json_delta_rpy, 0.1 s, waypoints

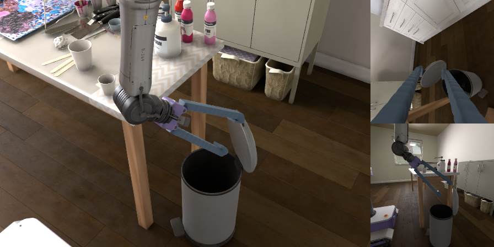R 762 -422 622, 70 -28 -66, -67 7 -74, 90. Camera -60 -880 1551, 58 44 -69, 60 -80 -1

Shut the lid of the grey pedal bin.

{"arm": {"position": {"x": 41.7, "y": -1.1, "z": 3.3}, "rotation": {"roll": 5.0, "pitch": 2.0, "yaw": -7.7}}}
